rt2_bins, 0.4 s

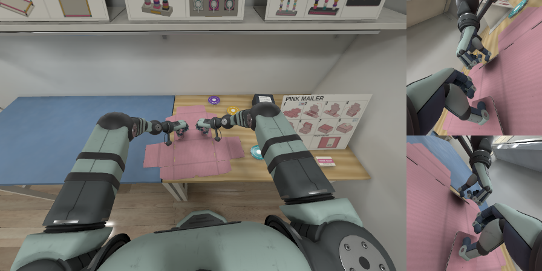R 603 -34 38, 16 29 -94, 45 83 33, 9, tips 13 10 91, 16 26 70, 5 37 62, -8 34 56. L 603 43 38, 16 -27 -95, -47 83 -32, 8, tips 13 -10 91, 16 -26 70, 5 -37 62, -8 -34 55. Base. Head -6 55. Camera 128 -8 674, 57 -6 -82, -10 -99 0

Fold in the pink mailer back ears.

0 130 133 116 139 121 111 226 128 128 128 128 128 128 128 128 128 128 128 128 129 123 115 115 121 146 228 128 128 128 128 128 128 128 128 128 128 128 128 128 128 128 128 128
